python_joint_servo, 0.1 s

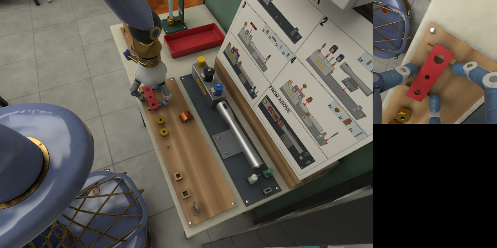R joints -11 36 0 118 1 28 23, 448 80 18, -3 0 -100, 98 -21 -3, 57, tips 0 -37 146, 32 18 147, -32 18 147. Torso joints 543. Base. Camera 278 -332 593, 29 40 -87, 82 -57 2
arm.servo_j([-0.196, 0.636, 0.002, 2.052, 0.017, 0.483, 0.393])
arm.gripper.move(0.057)
arm.move_thumb(0.000, -0.037, 0.146)
arm.move_index(0.032, 0.018, 0.147)
arm.move_middle(-0.032, 0.018, 0.147)
torso.move(0.543)
base.move(0.000, 0.000, 0.000)

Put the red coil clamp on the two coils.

arm.servo_j([-0.196, 0.635, 0.002, 2.054, 0.017, 0.481, 0.393])
arm.gripper.move(0.050)
arm.move_thumb(0.000, -0.033, 0.146)
arm.move_index(0.027, 0.016, 0.146)
arm.move_middle(-0.028, 0.016, 0.147)
